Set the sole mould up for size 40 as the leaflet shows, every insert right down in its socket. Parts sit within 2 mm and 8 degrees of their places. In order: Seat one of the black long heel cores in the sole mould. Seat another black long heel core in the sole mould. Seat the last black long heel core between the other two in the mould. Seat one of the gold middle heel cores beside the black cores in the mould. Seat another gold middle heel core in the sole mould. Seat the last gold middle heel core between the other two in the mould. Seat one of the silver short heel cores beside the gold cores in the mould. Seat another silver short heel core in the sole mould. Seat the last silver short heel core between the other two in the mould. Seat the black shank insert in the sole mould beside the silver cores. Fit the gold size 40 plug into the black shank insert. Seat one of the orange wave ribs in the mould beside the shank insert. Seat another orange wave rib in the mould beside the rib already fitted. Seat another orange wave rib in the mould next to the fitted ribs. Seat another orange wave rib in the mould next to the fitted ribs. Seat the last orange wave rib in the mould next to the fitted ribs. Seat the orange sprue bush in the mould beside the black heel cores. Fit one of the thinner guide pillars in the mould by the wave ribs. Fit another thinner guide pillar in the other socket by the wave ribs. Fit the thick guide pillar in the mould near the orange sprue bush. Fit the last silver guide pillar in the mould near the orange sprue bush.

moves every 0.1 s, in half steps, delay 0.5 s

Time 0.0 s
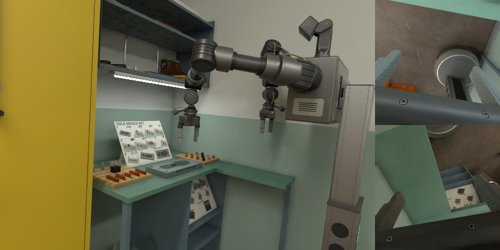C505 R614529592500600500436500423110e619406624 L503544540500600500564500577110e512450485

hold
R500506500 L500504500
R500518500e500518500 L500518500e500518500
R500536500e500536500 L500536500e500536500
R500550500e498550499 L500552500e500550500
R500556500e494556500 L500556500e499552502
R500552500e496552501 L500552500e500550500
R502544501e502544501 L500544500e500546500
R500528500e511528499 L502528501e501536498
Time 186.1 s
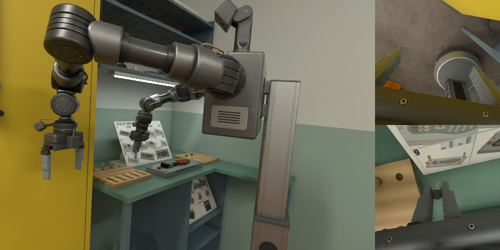C505 R431574605479597515558500581015e497480614 L406560436500600500533500594110e433464387

R587500560
R587500560
R587500560
R587500560e589492530
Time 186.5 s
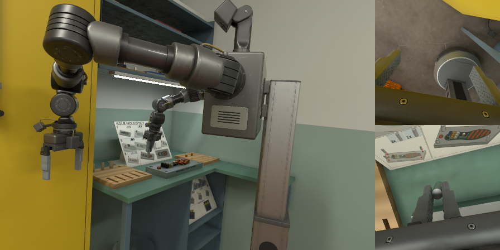C505 R449574617479597515558500581015e514479627 L406560436500600500533500594110e433465387

R587498560
R587500558
R589506561
R587512560
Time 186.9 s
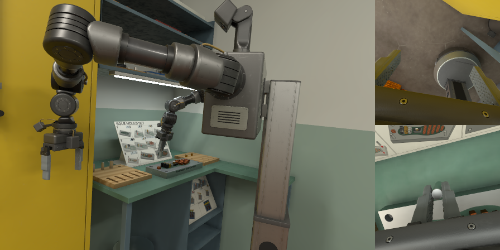C505 R464574628479597515558500581015e527478633 L406560436500600500533500594110e433465387

R587520560
R575522550
R552518536
R529510521
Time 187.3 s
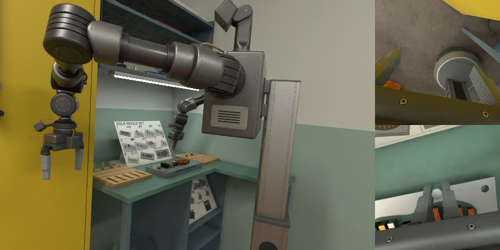C505 R481574640479597515558500581015e546477639 L406560436500600500533500594110e433464388

hold
hold
hold
hold
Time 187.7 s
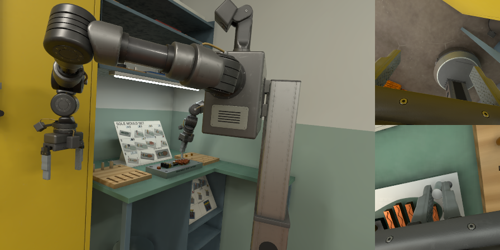C505 R497578651479597515558500581015e563479640 L406560436500600500533500594110e433464388

hold
R500502500
R501504498
R501508498
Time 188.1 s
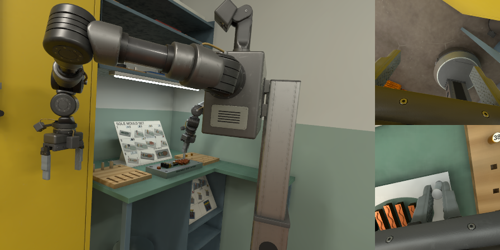C505 R499579652479597515558500581015e566479640 L406560436500600500533500594110e433464388

R501510498
R500510500
R500510500
R500512500
R500512500
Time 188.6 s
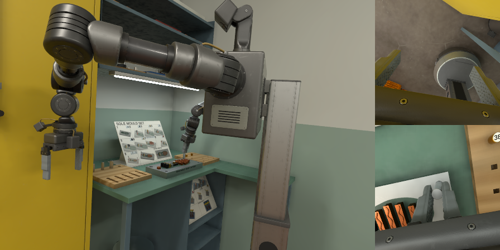C505 R499580652479597515558500581015e566479640 L406560436500600500533500594110e433464388

R500512500
R501510498
R501508498
R500506500500500500510
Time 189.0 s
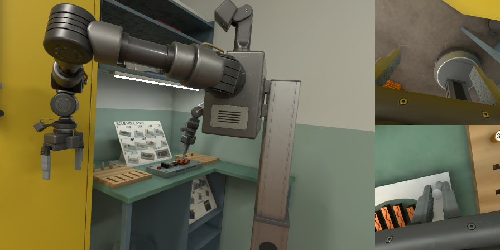C505 R499582652479597515558500581015e565480640 L406560436500600500533500594110e433464388

R500502500500500500508
hold
hold
hold
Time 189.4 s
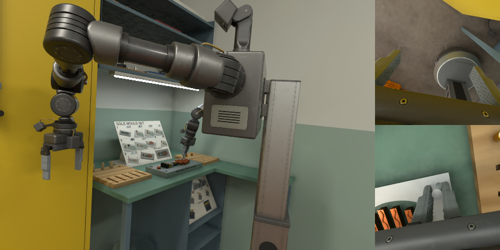C505 R499584652479597515558500581015e564481640 L406560436500600500533500594110e433464388

hold
hold
hold
R500484500e510500501
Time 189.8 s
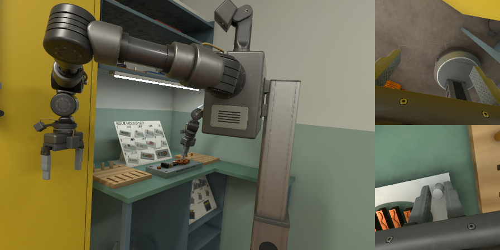C505 R499585652479597515558500581023e564481640 L406560436500600500533500594110e433464388

R500466500e516496501
R501456498
R499458498
R490474491
R474490480500496500500
R449500461501492502500
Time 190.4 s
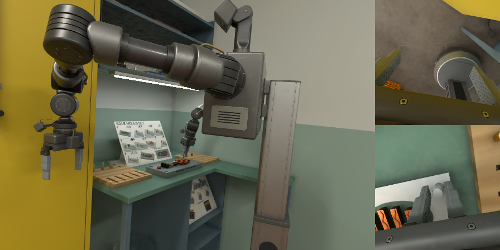C505 R499583652479597515558500581023e564481640 L406560436500600500533500594110e433465387

R427502442503490505500
R415500432502490507500
R414498430502488507503
R413498432503488505500
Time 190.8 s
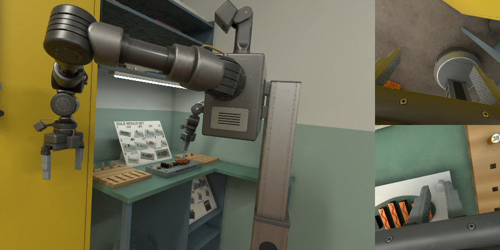C505 R497576651479597515558500582023e566480640 L406560436500600500533500594110e433465387

R413498432503488505505e415502486
R413500432500488506500e416500482
R413500432502488507500
R413500432502488507500
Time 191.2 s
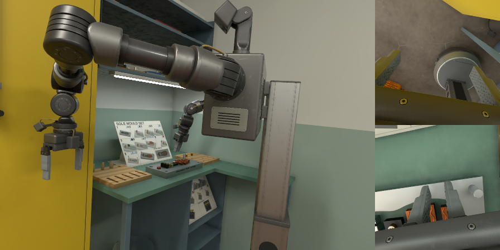C505 R482577638474595515551501586023e553481640 L406560436500600500533500594110e433465387

R414500430503488505500
R414500430503488505500
R414500430502488507503
R415498432502488507500
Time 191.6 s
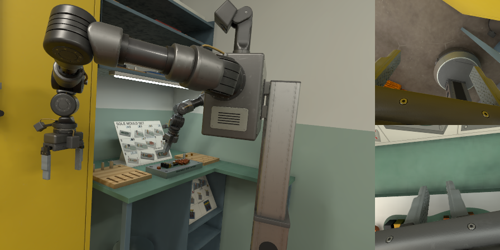C505 R467577626470594514545501589028e540481637 L406560436500600500533500594110e433465387

R415498432500488506500e422502453
R415500432502488507500
R414500430502488507500
R414502430503488505500
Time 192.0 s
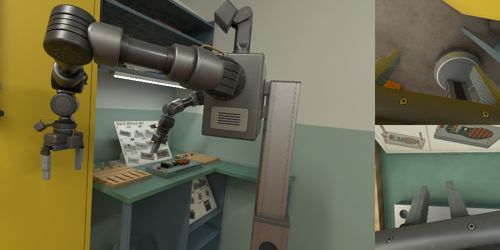C505 R449577613466593513537501593028e523483631 L406560436500600500533500594110e433465387

R413502432503488505500
R415504432502488507500
R415506432502488507500
R415506432502488507500
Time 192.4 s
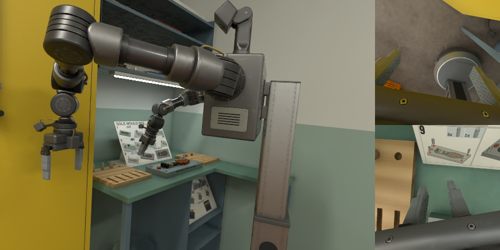C505 R432577599460591511530501595031e508484622 L406560436500600500533500594110e433465387

R415504432502488507500
R414504430502488507500
R419504433502488507500
R438502449
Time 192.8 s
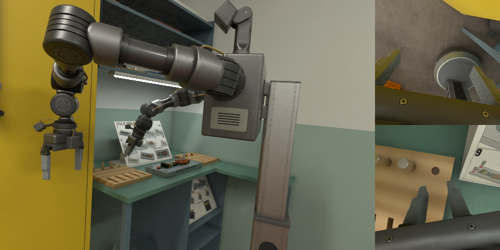C505 R415578585456590509522501598031e494487610 L406560436500600500533500594110e433465387

R459500468501494504500
R481500486
hold
hold
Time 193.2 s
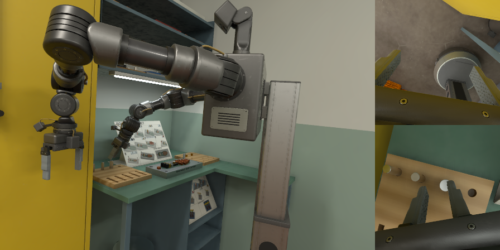C505 R398579572452588506513500599031e483490594 L406560436500600500533500594110e433465387

hold
hold
R498508499
R500518500
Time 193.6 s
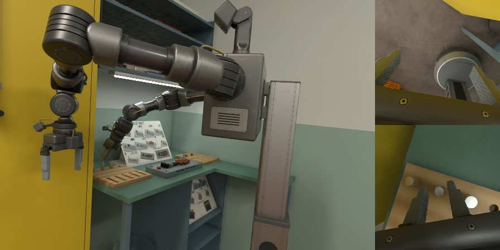C505 R391579565450587505510500600031e477493583 L406560436500600500533500594110e433465387

R500530500
R502534501
R500530500
R500522500
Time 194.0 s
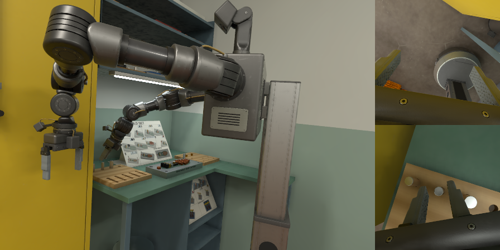C505 R391579566450587505510500600031e478493584 L406560436500600500533500594110e433465387

R500512500
hold
hold
R500498500500500500469
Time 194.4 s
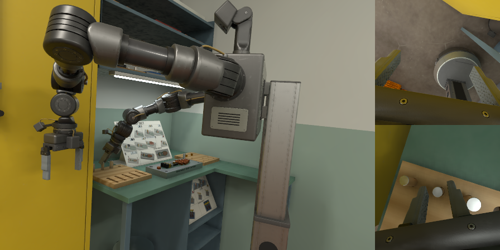C505 R391585566450587505510500600031e477496582 L406560436500600500533500594110e433465387

hold
hold
hold
hold
hold
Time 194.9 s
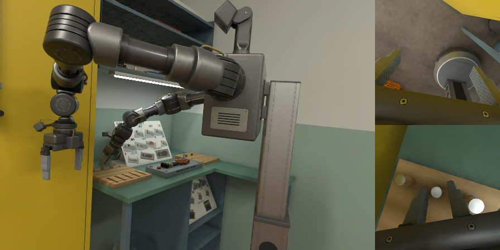C505 R391587566450587505510500600031e477499580 L406560436500600500533500594110e433465387

R500498500
R500488500
R500476500
R502460501
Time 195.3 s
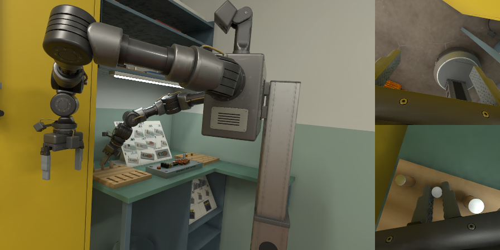C505 R390587566450587505510500600015e477498580 L406560436500600500533500594110e433465387

R504450501
R512442508500504500500e504452528
R527440514500506500500
R554442528500512500500
R576446540501516498500
R588444548500520500500
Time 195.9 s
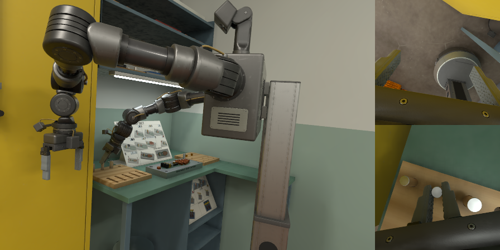C505 R390583565450587505510500600015e477496582 L406560436500600500533500594110e433465387

R592444551500522500500
R594454550500522500500
R593466547499520498500
R590482548499520498500
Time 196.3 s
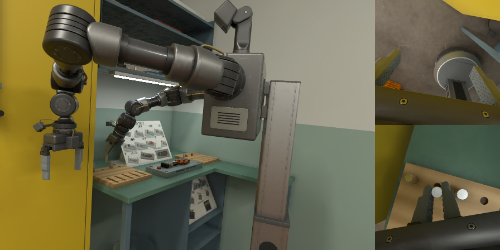C505 R396572568450586507514500599015e480486591 L405560435500600500533500594110e433465387

R592494549501522498500
R592502549501522498500e546492544
R592502549501522498500e547492540
R592500549500522500500e549488541
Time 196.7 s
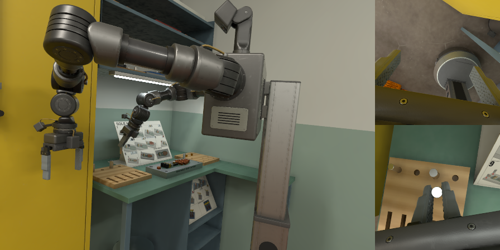C505 R413561578451586514528500596015e490479606 L406560436500600500533500594110e433465387

R592500549500522500500
R592500549500520500500
R592502549501520498500e547480532
R592502549501522498500e546478528
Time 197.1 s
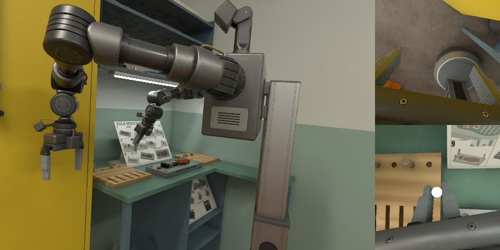C505 R431559587454586521541500591015e500477617 L406560436500600500533500594110e433465387

R592500549501522498500e550484529
R590500548501522498500e557482527
R592500549500520500500e557476527
R592508549500520500500e565488527
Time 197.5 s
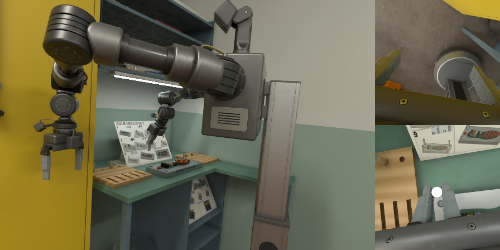C505 R452559598458586527555500584015e513474626 L406560436500600500533500594110e433465387

R593514547500522500500
R592526549501522498500
R592536549501520498500
R590542548500520500500
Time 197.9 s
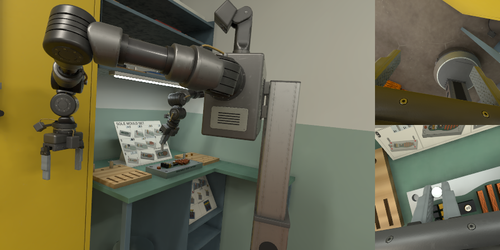C505 R467559607462586533565500576015e521471631 L406560436500600500533500594110e433465387

R591542547500520500500
R593542547500522500500
R593540547500522500500
R591540547500520500500e618528500
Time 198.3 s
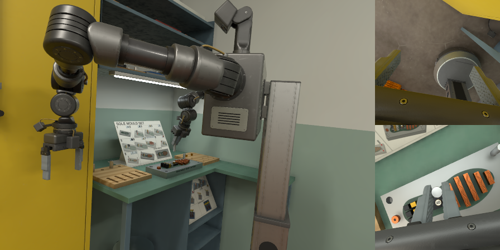C505 R486561616467586538575500566015e535471636 L406560436500600500533500594110e433465387

R589538546500520500500e618524494
R571530537500516500500e590512492
R543520523500510500500
R518510509
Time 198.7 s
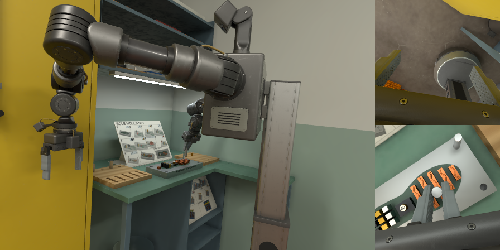C505 R504570626473587542584500554015e554478640 L406560436500600500533500594110e433465387

hold
hold
R500498500
hold
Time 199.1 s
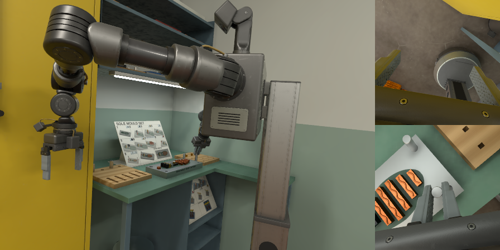C505 R521578635479587545591500542015e577482639 L406560436500600500533500594110e433465387

hold
R500500500
R502504501
R502506501
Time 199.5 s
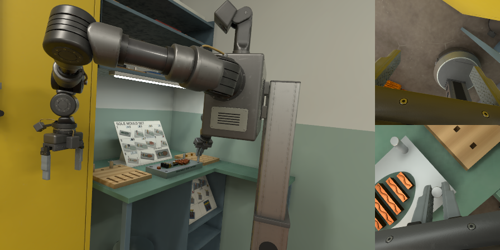C505 R523579636480587546591499541015e578482639 L406560436500600500533500594110e433465387

R502508501
R502510501
R502512501
R500512500
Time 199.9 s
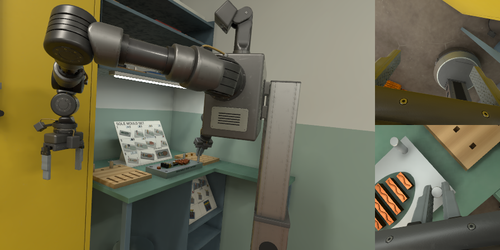C505 R523579636480587546591500541015e578482639 L406560436500600500533500594110e433465387

R500512500
R500512500
R502512501
R502510501
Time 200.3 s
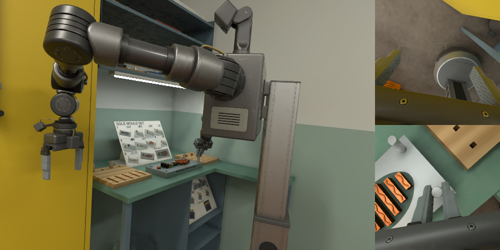C505 R523581636480587546591500541015e578483639 L406560436500600500533500594110e433465387

R500506500
R500504500500500500510
R500502500500500500508
hold
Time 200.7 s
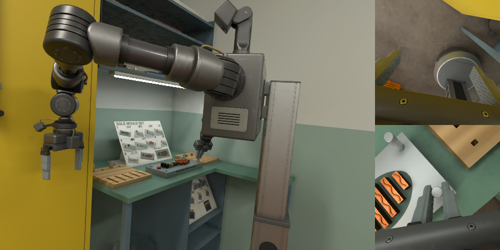C505 R523583636480587546591500541015e577484639 L406560436500600500533500594110e433465387

hold
hold
hold
hold
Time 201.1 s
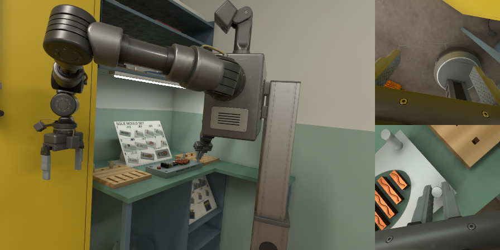C505 R523585636480587545591500541015e577484639 L406560436500600500533500594110e433465387

hold
R500484500
R500468500
R500458500
R501462498
R489474495500498500500
R471490485500494500500
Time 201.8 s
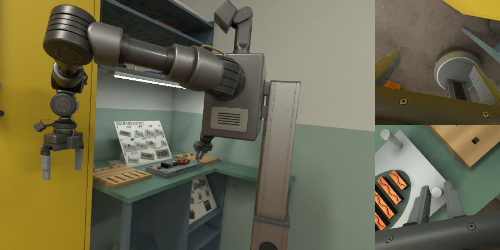C505 R523585636480587545591500541023e577484639 L406560436500600500533500594110e433465387

R441500475500486500500
R415502461500480500503
R402500456501476498500
R400498451500476500500e387502497
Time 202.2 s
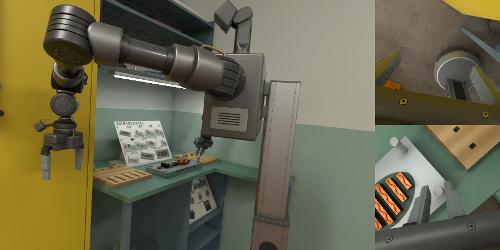C505 R523578636479587545591500541023e579482639 L406560436500600500533500594110e433465387

R400498451500476500500e390500492
R403500454500476500505e400498486
R403500454500476500500
R403500454500476500500
